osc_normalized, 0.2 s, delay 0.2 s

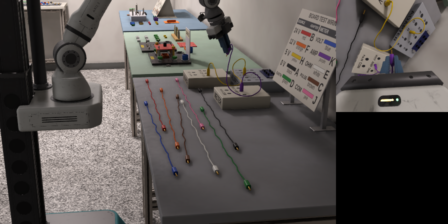R 691 118 197, 38 10 -92, 72 59 36, 12. Base. Camera 218 -1826 590, 11 94 -32, 99 -12 -1

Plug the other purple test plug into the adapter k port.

[0.127, 0.058, 0.006, -0.179, -0.080, 0.120, 0.99, 0.000, 0.000, 0.000]
